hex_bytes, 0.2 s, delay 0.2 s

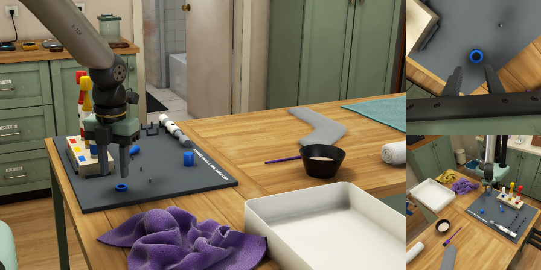R -194 460 1048, 0 100 0, 94 0 -34, 38. Base. Camera 524, 0 34 94, 100 0 0

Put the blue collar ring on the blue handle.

8378198A6800800800A78800800800
